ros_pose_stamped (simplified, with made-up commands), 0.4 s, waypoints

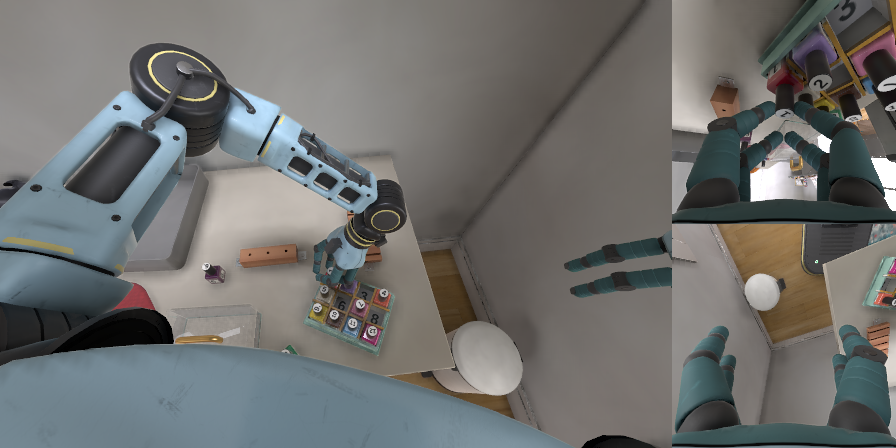R 317 -366 293, 0 0 -100, 0 100 0, 112, tips 19 -66 131, 19 66 131, -19 66 131, -19 -66 131. L 317 68 102, -27 43 -86, -82 -57 -2, 16, tips 19 17 131, 19 -15 131, -19 -8 129, -19 8 129. Base. Camera 120 -13 639, 51 14 -85, 23 -97 -2
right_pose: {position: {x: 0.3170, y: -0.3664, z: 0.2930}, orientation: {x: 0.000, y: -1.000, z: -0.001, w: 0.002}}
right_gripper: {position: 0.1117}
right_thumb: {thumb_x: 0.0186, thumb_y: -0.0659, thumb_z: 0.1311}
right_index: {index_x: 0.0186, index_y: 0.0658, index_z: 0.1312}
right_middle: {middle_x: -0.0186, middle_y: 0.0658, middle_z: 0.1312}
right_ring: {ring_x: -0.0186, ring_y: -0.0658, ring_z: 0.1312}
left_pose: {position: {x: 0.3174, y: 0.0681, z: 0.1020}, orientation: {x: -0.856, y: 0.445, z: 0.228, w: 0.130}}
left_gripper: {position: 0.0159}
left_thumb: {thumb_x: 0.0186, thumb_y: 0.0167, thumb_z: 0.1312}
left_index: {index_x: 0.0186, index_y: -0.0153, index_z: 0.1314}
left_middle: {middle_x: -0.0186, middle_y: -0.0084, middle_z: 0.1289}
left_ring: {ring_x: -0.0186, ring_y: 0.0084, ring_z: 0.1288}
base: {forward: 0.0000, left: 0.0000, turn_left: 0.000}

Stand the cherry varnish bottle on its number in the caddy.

right_pose: {position: {x: 0.3165, y: -0.3660, z: 0.2934}, orientation: {x: 0.001, y: -1.000, z: -0.001, w: 0.000}}
right_thumb: {thumb_x: 0.0186, thumb_y: -0.0658, thumb_z: 0.1312}
right_index: {index_x: 0.0186, index_y: 0.0657, index_z: 0.1312}
right_middle: {middle_x: -0.0186, middle_y: 0.0657, middle_z: 0.1312}
right_ring: {ring_x: -0.0186, ring_y: -0.0657, ring_z: 0.1312}
left_pose: {position: {x: 0.3172, y: 0.0688, z: 0.0970}, orientation: {x: -0.856, y: 0.445, z: 0.228, w: 0.130}}
left_gripper: {position: 0.0006}
left_thumb: {thumb_x: 0.0186, thumb_y: 0.0148, thumb_z: 0.1303}
left_index: {index_x: 0.0186, index_y: -0.0124, index_z: 0.1303}
left_middle: {middle_x: -0.0186, middle_y: -0.0128, middle_z: 0.1300}
left_ring: {ring_x: -0.0186, ring_y: 0.0128, ring_z: 0.1299}
